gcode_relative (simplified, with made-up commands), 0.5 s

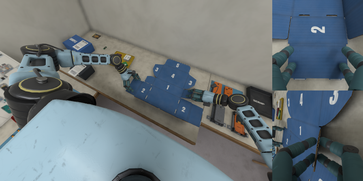R 504 -164 40, 13 77 -62, 25 -63 -73, 2, tips 19 -9 128, 19 9 129, -19 6 127, -19 -10 129. L 399 206 27, 0 -57 -82, -100 0 0, 90, tips 19 53 131, 19 -53 131, -19 -53 131, -19 53 131. Base. Head 29 63. Camera 105 28 599, 40 22 -89, 48 -88 0

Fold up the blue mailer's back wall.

T1 G91 G1 X-14.3 Y-4.3 Z3.7 A5.1 B-24.5 C9.3 S0.0
T1 M100 (index) 0.0 -1.6 0.3
T2 G91 G1 X0.0 Y0.0 Z0.0 A0.0 B0.0 C0.0 S90.3
T2 M100 (ring) 0.0 -1.1 -0.2
